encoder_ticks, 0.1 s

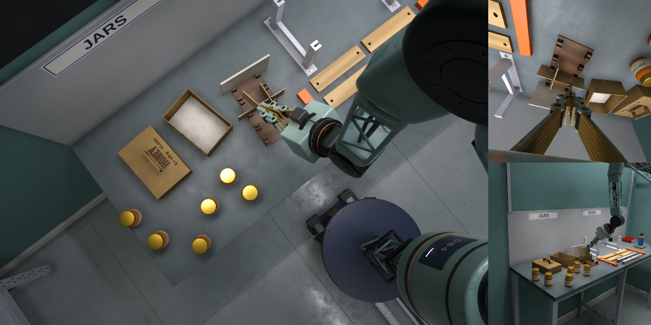R joints -12 52 139 1 -53 1, 734 148 143, 65 13 -75, -18 98 1, 1. Torso joints 323. Camera 577 350 1104, 8 -6 -99, -60 -80 0
1908,2640,3628,2061,1450,2061,1,323

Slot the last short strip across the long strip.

1850,2640,3608,2212,1474,2084,0,323
